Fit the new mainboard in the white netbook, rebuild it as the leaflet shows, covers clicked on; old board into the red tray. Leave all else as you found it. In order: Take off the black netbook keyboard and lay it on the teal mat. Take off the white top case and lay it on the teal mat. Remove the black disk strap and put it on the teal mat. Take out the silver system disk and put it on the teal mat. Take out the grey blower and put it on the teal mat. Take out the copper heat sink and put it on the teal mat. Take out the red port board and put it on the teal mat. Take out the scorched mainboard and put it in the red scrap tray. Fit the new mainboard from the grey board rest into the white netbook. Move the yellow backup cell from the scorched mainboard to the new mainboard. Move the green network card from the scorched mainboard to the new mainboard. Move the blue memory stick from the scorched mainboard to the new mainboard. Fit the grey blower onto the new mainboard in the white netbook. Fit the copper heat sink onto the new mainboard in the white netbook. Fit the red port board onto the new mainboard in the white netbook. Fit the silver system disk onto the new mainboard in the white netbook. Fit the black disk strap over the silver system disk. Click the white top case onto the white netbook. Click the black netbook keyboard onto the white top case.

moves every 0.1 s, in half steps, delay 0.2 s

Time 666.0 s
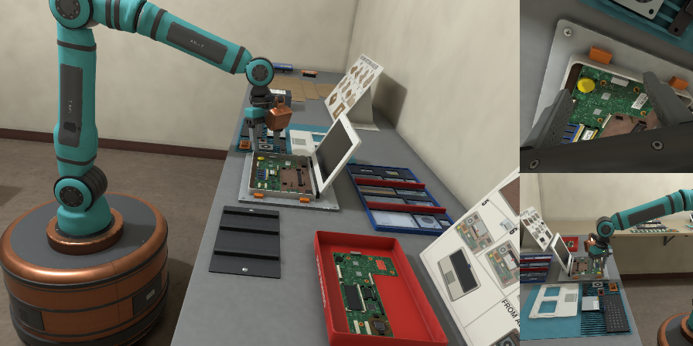C525 R512608534516598490584492554075

R501500564511544510500
R501500565512544509500
R500502565512546510500
R499506562510544509500
R500512555510542510500
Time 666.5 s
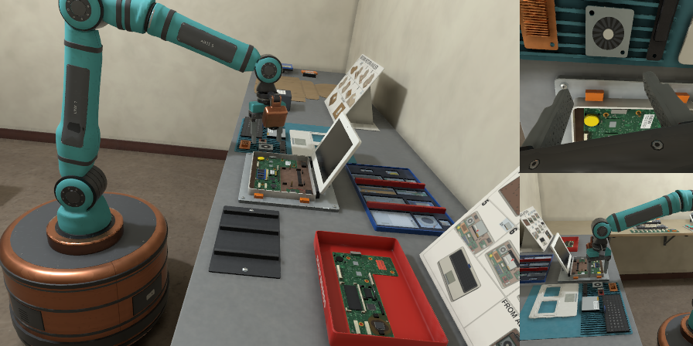C525 R513608547507600494597495524075

R499512542507532507500
R501508526506520504500
hold
hold
hold
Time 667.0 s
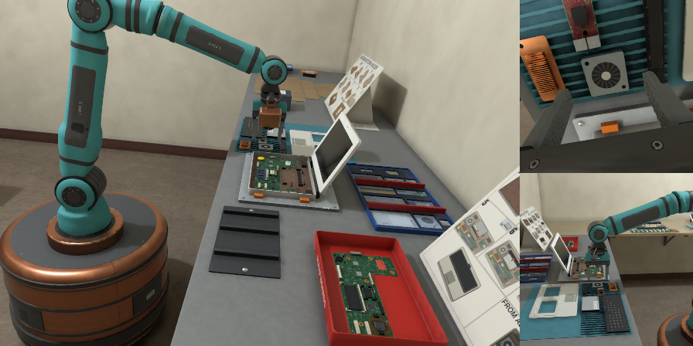C525 R513611557500600499600500498075

hold
R498514500500500500480
R498530500
R498538500
R498534502
R496522502
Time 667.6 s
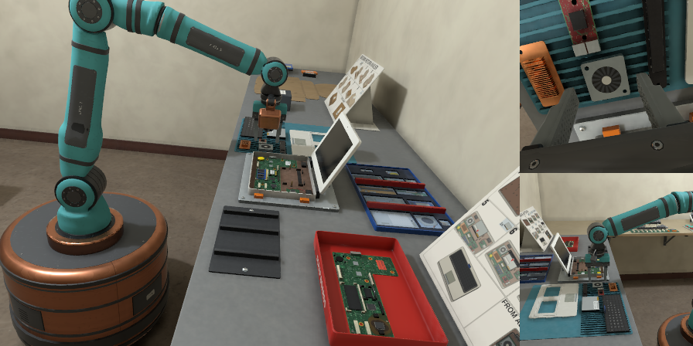C525 R514613558500600500600500496054

hold
hold
hold
hold
R498498500500500500487
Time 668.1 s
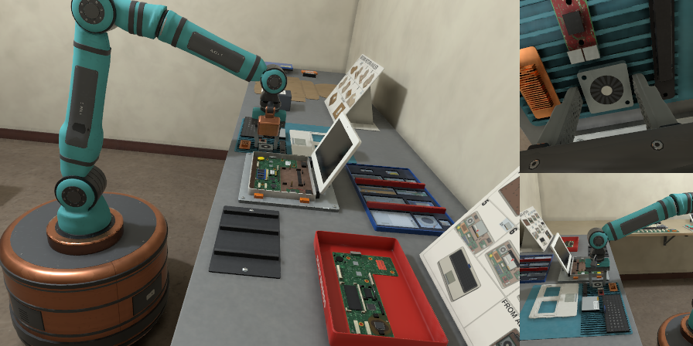C525 R513618558500600500600500496055

hold
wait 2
R498488500
R500470498
R506454486
R517446465
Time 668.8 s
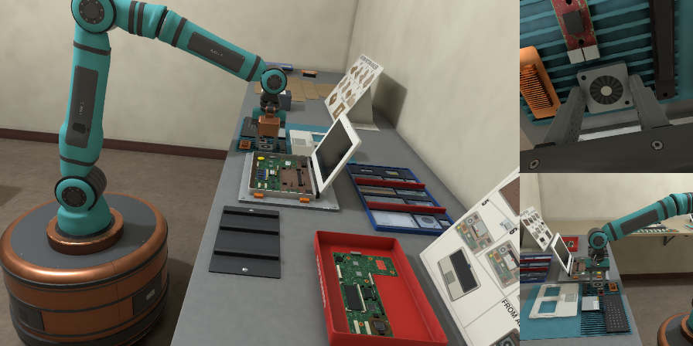C525 R513618558500600500600500496047

R530452439
R545464412
R552480396
R558490388
R554498392
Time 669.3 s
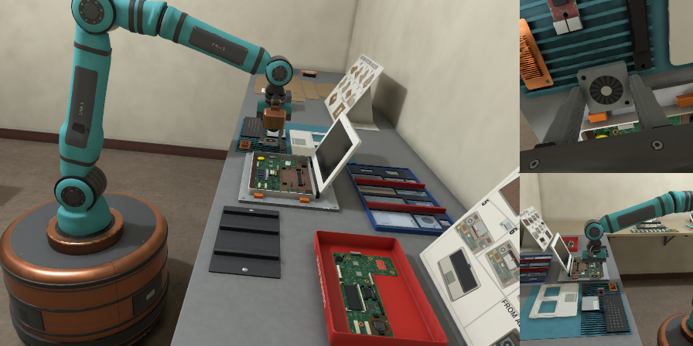C525 R518609550500600500600500497047

R547502404
R535508427
R524514451
R513516472
hold
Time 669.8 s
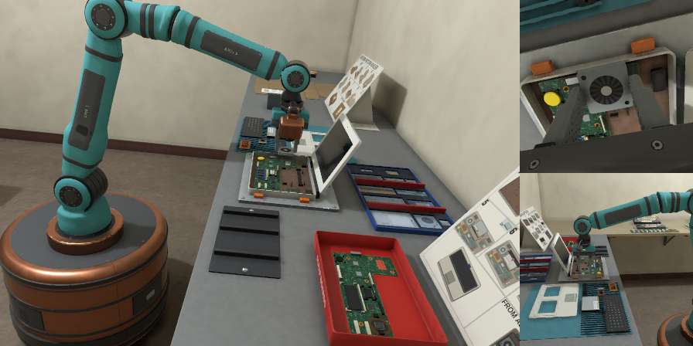C525 R529609529500600500600500497047

R500504496
hold
hold
hold
R498506502
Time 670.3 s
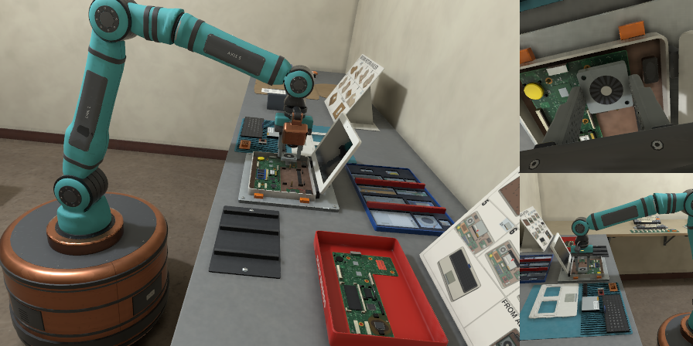C525 R530611525500600500600500496047

R498512502500502500500
R498518502
R498516500
R498514500
R498510500
R498506502
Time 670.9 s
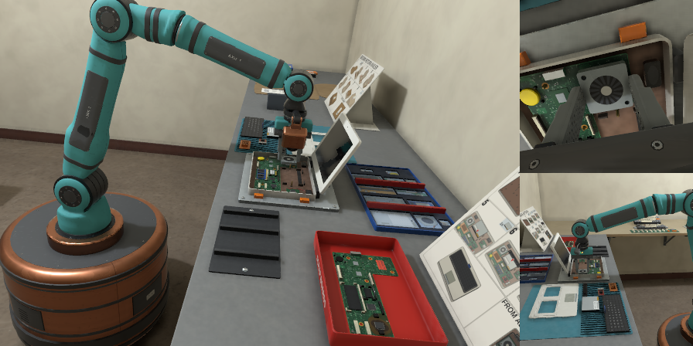C525 R531614525500600500600500496047

hold
hold
hold
R498498500500500500510
R498498500500500500508
hold
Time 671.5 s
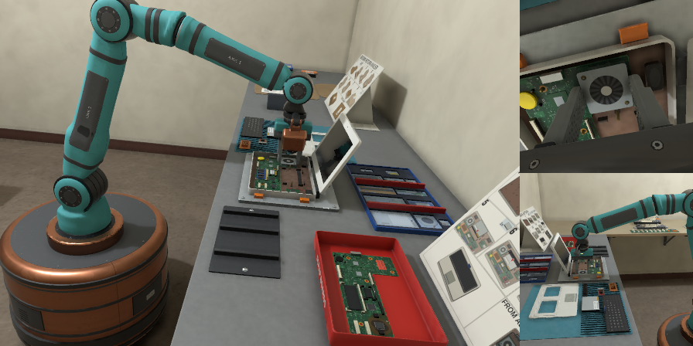C525 R531616525500600500600500496047

hold
R498488502
R498470502
R487458513
R469456531
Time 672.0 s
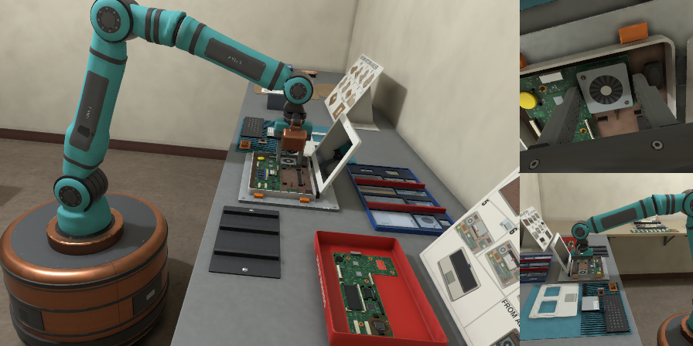C525 R531615525500600500600500496055

R446466554
R427478577
R412486592
R404492600
R402496602
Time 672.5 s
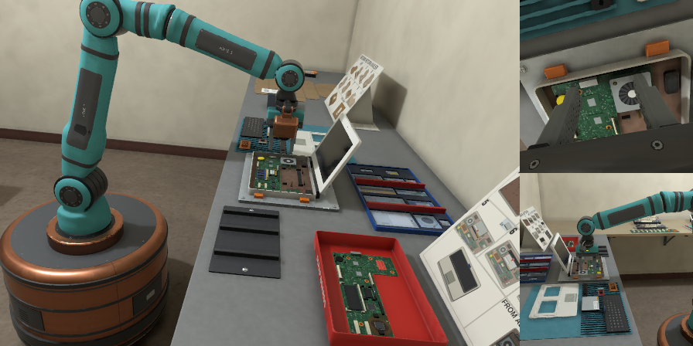C525 R522609534500600500600500496055

R404498600
R410500594
R420502584
R433508569
R448512552
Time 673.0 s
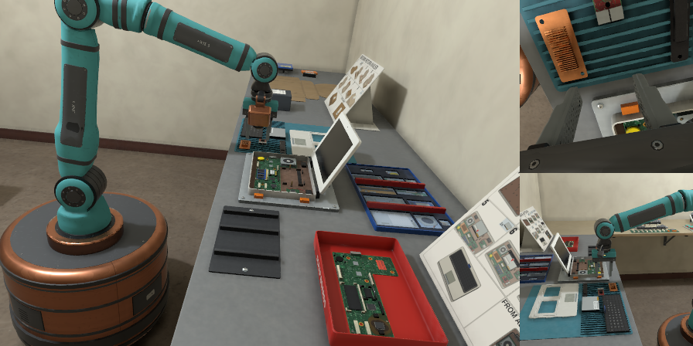C525 R504609554500600500600500496055

R466514536
R481508519
hold
hold
hold
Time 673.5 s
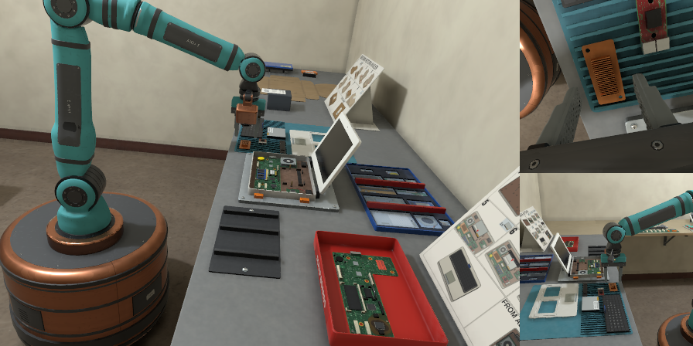C525 R496611562500600500600500496055

R498514502500500500476
R498530502
R498538502
R498534502
R498522502
hold
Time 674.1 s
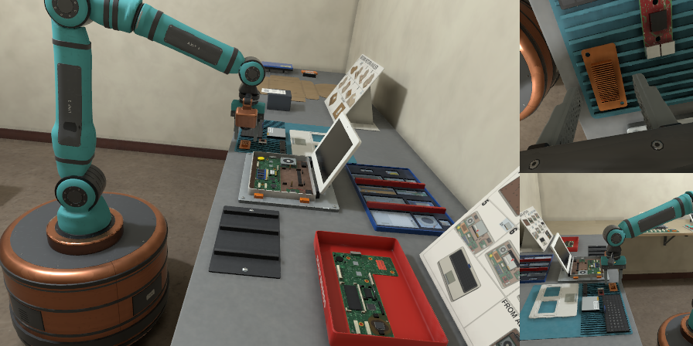C525 R496615563499600500600501496055

hold
hold
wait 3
R498498500500500498485
hold
hold
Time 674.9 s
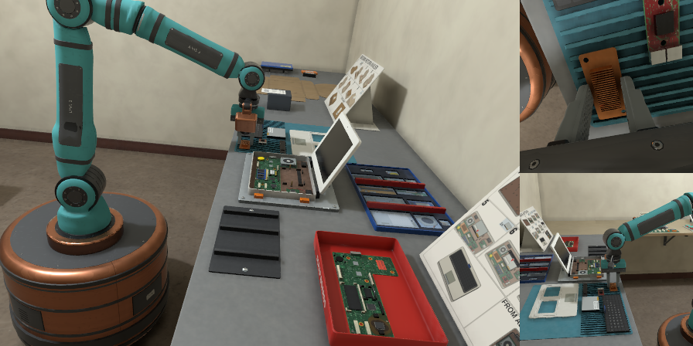C525 R496618563500600500600500496031

hold
hold
hold
hold
hold
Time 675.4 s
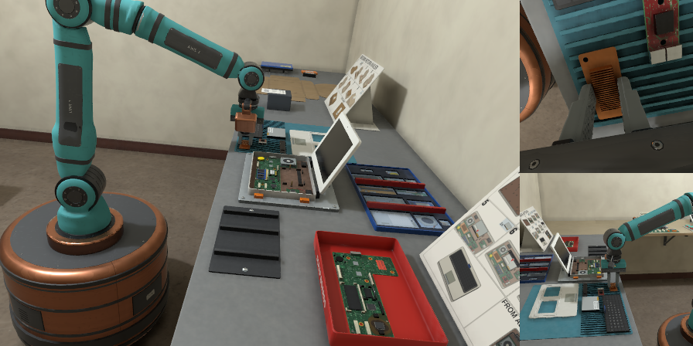C525 R496618563500600500600500496021

R498488500
R498472500
R503456488
R515446467
R529450441
R542462414
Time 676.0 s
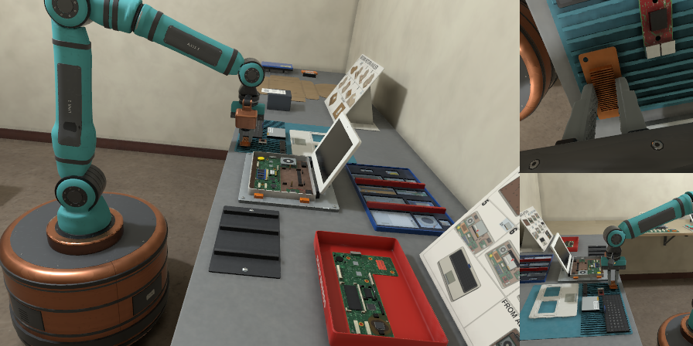C525 R496614562500600500600500496021

R551476394
R559486383
R559494379
R557498383
R551500392
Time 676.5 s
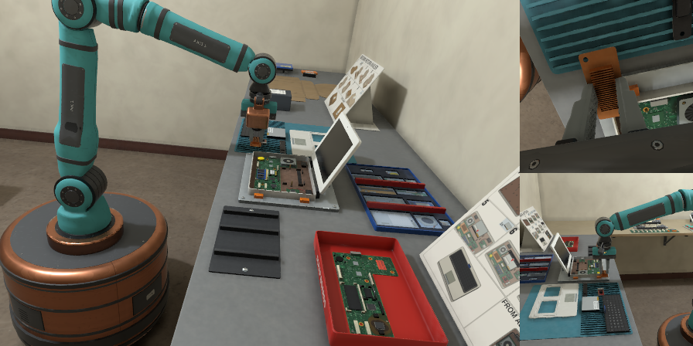C525 R506608543500600501600500496021

R546502406
R535508426
R524516451498498500500
R513516471
hold
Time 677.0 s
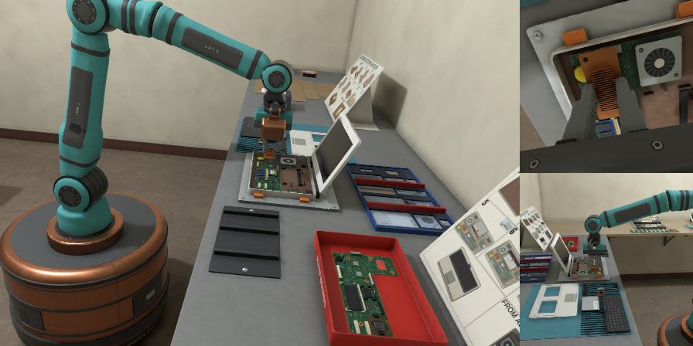C525 R516609523500600500600500496021

hold
hold
hold
R498504502
R496512500500502500500
R496516500
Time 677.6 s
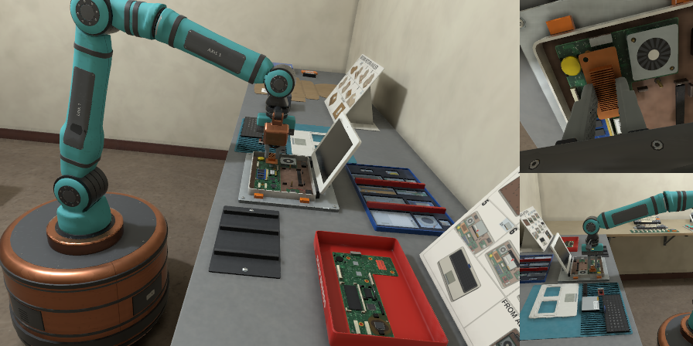C525 R517611521500600500600500496021

R498516500
R498512502
R498510502
R498506502
hold
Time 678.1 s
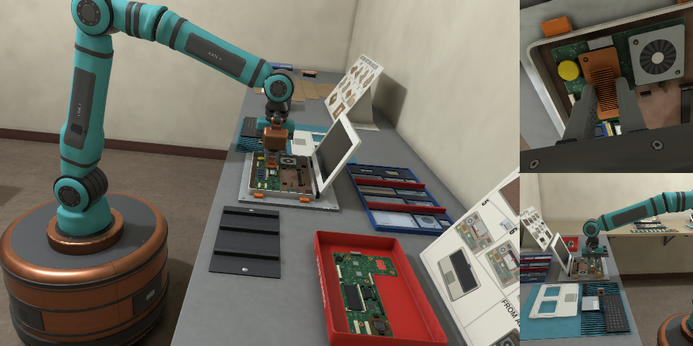C525 R517615521500600500600500496021

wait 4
R498500500
hold
hold
R498500500500500500510
hold
hold
hold
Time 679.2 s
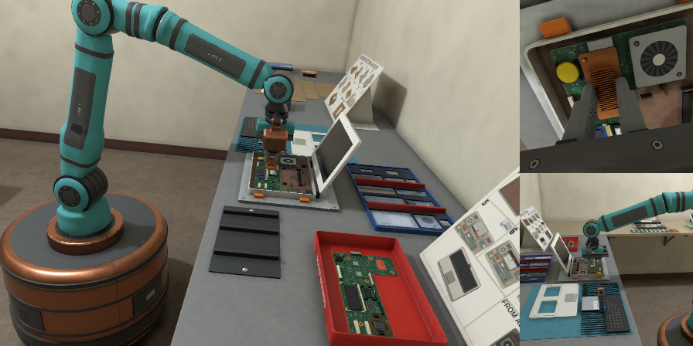C525 R517615521500600500600500496022

R496486502
R496470502
R495458518
R494458546
R490466583
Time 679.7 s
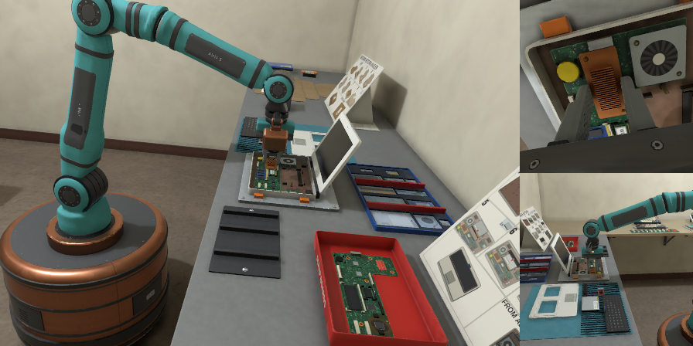C525 R517615521500600500600500496031

R487480613
R484488631
R484494641
R482496643
R482498643
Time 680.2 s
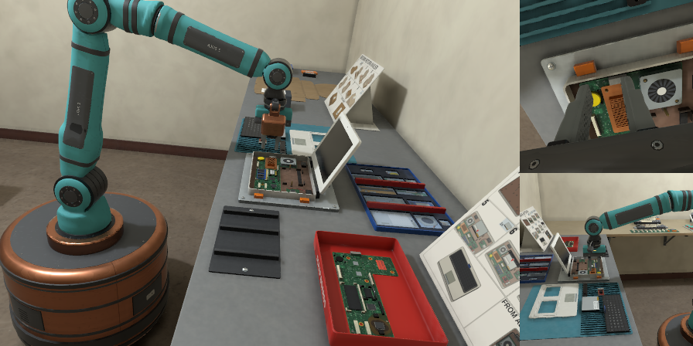C525 R515609536500600500600500496031

R482500635
R483504623
R486508601
R489514577
R492514552
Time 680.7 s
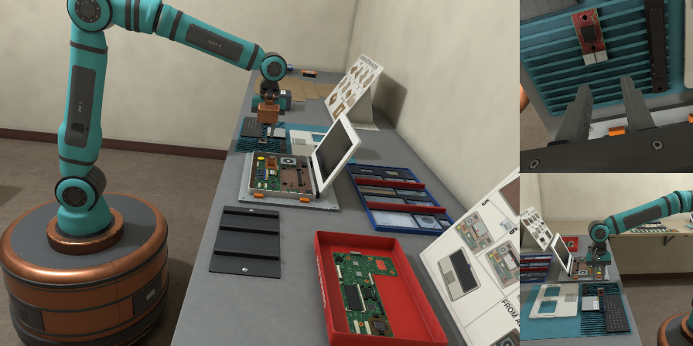C525 R512609564500600499600500496031

hold
hold
R498498504
hold
hold
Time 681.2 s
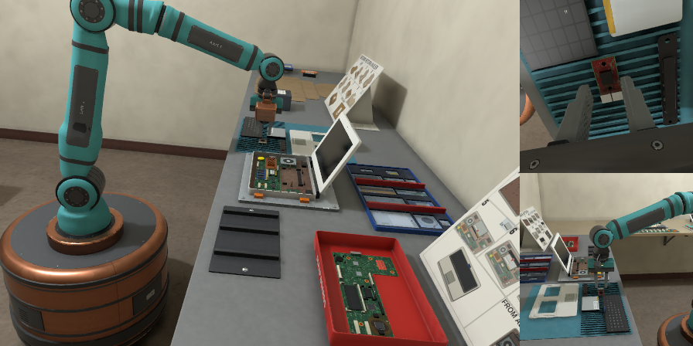C525 R511611575500600500600500496031

R498514502500498500492
R498530502
R498538502
R498534500
R498520500
hold
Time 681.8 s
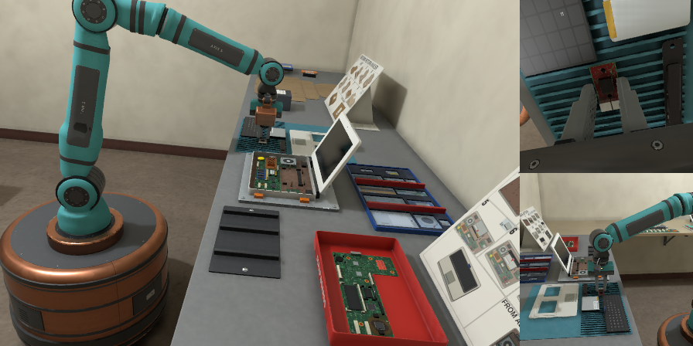C525 R511616575500600500600500496023

hold
hold
R498498502500500498486
hold
hold
hold
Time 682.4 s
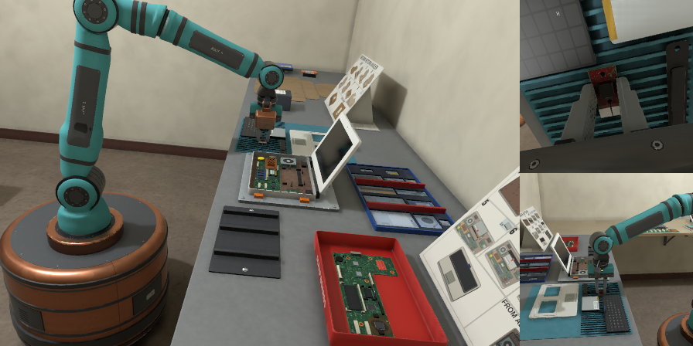C525 R511618575500600500600500496019

R498494500
R498480498
R498462494
R497448474
R496446448
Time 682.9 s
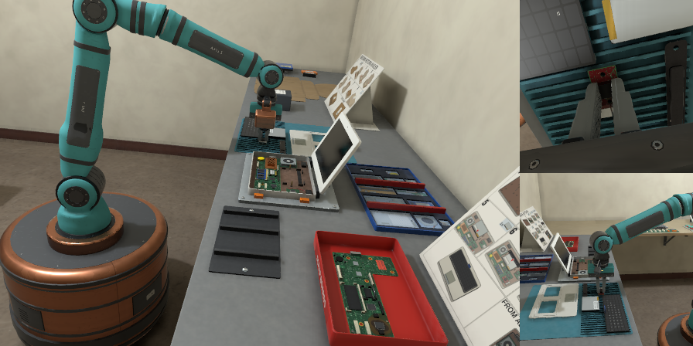C525 R511617575500600500600500496013

R497456416
R496470390
R498482372
R495490364
R495494360
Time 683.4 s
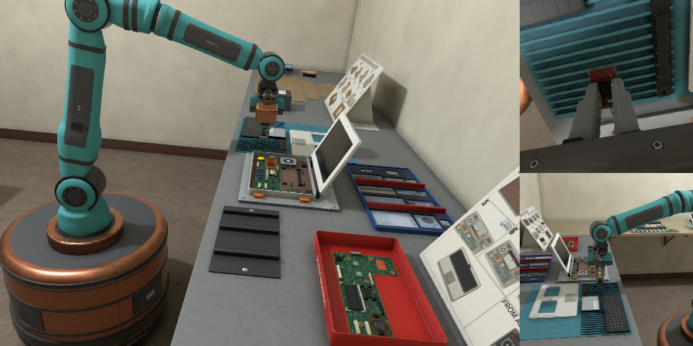C525 R511609561500600501600500497013

R495496360
R495498358
R495498358
R495498358
R495496358
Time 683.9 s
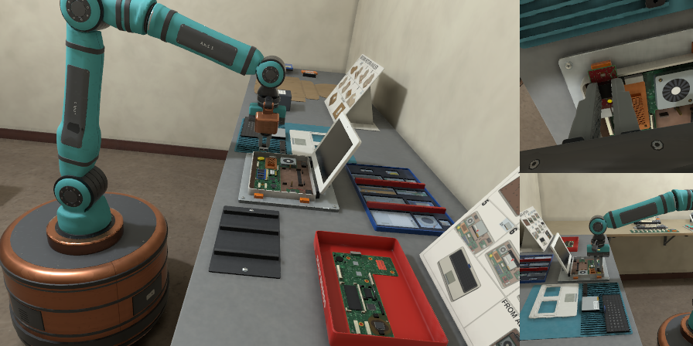C525 R511608532500600501600500496013

R495498358
R495498358
R497500362
R498498370
R496502384
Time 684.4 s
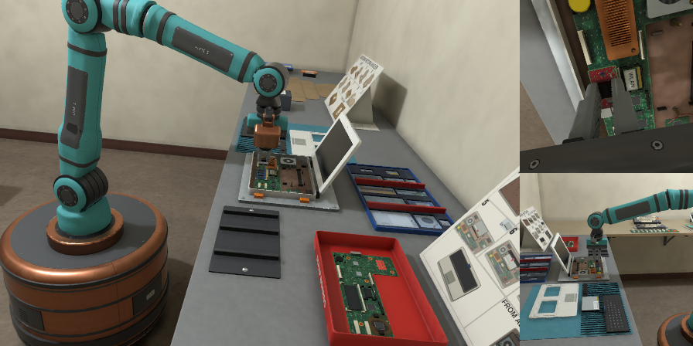C525 R510608504500600501600500496013

R497506402
R496512430
R496516456
R497514478
hold
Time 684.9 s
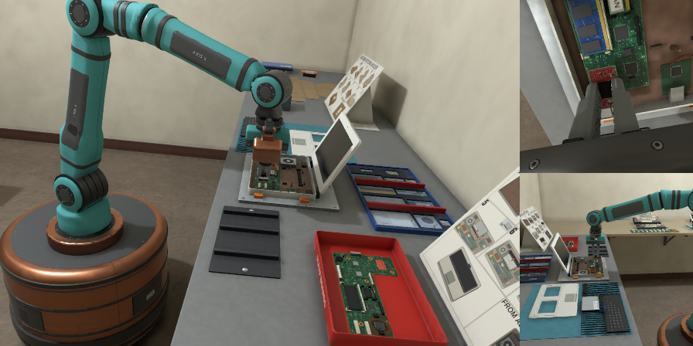C525 R510609483500600500600500496013

hold
R498498500
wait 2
R498504502
R498512502
R498516502
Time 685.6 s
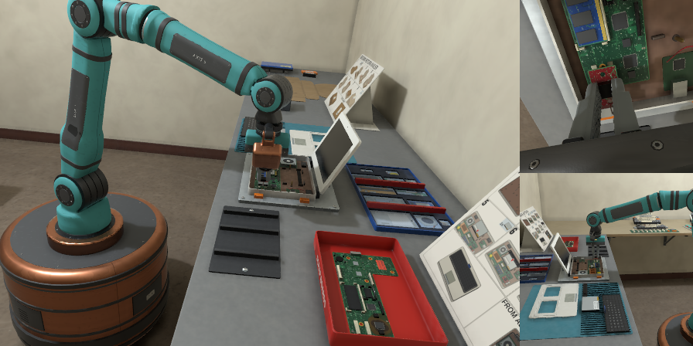C525 R510611481500600500600500496013

R498516500
R498514500
R498510500
R498506502
hold
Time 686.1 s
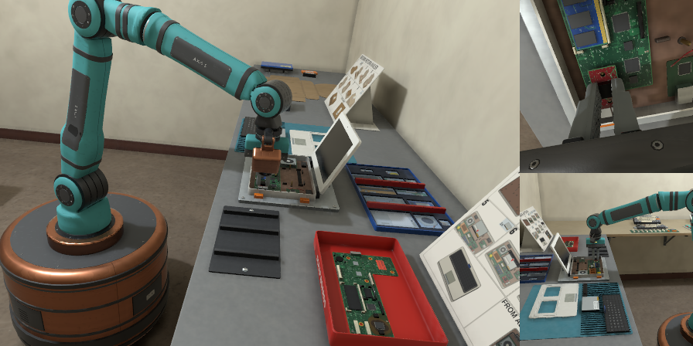C525 R510615481500600500600500496013

hold
R498498500500500500510
hold
hold
hold
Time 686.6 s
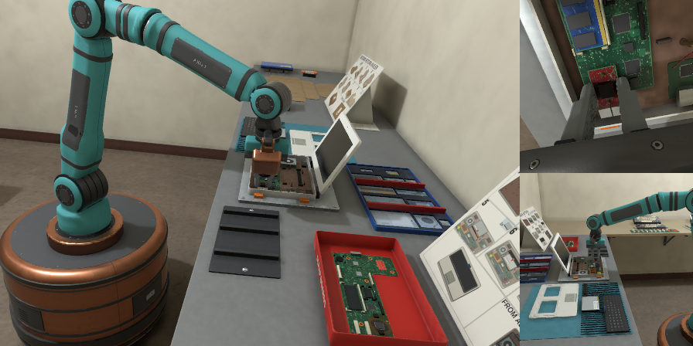C525 R510616481500600500600500496023

R498494502
R498478502
R498460508
R501454534
R504462568
R510476604
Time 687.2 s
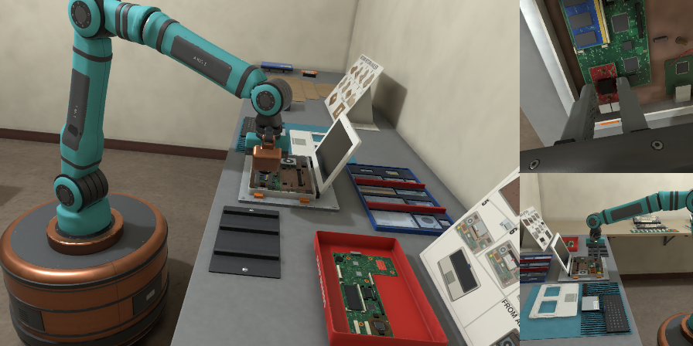C525 R510612481500600500600500496023

R514486628
R517492641
R517496647
R515496650
R515498650
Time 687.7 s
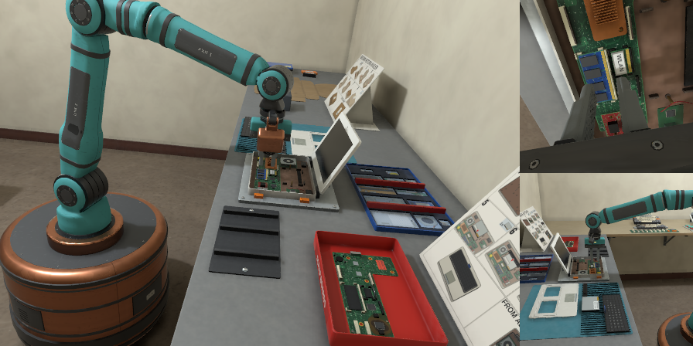C525 R513608503500600500600500496023

R515498652
R517498651
R517498651
R517498651
R515498650
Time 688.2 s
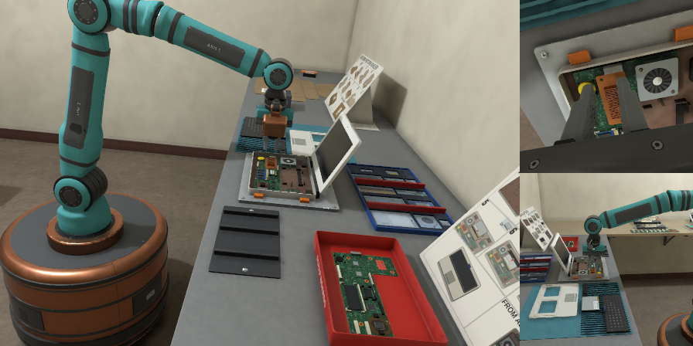C525 R516608533500600499600500496023

R515498650
R517498649
R517498651
R517498649
R515498646
